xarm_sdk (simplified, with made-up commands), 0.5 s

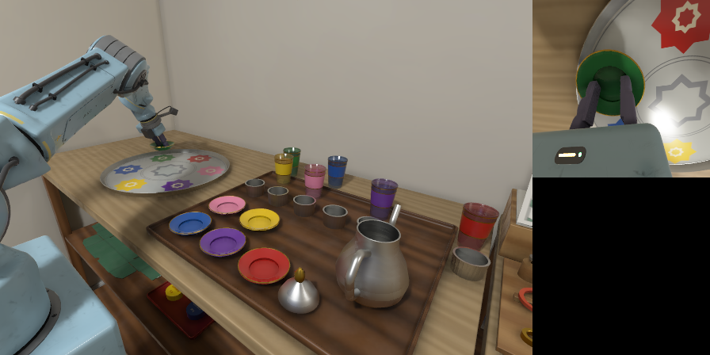R 622 491 63, 43 7 -90, 17 -99 1, 31. Base. Camera 104 -438 346, 70 60 -39, 65 -76 0
arm.set_servo_cartesian([621.7, 491.4, 62.6, 179.6, -25.5, 9.7])
arm.set_gripper_position(368)
base.move(0.0, 0.0, 0.0)

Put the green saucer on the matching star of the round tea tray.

arm.set_servo_cartesian([623.9, 499.3, 51.9, 180.1, -25.6, 10.9])
arm.set_gripper_position(394)
base.move(0.1, -0.2, 0.0)
